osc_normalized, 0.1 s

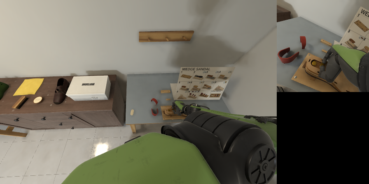R 260 -387 62, 0 18 -98, 92 -39 -7, 3, tips 18 33 107, 19 58 108, 7 43 65, -10 42 58. Base. Head -22 58. Camera 114 -26 766, 49 -20 -85, -38 -93 0

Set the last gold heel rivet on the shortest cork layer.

[0.001, 0.001, -0.012, 0.000, 0.000, 0.000, 1.00, 0.000, 0.000, 0.000, 0.000, 0.000, 0.000, 0.000, 0.000, 0.000, 0.000, 0.000, 0.000, 0.000, 0.000, 0.000, 0.000, 0.000]
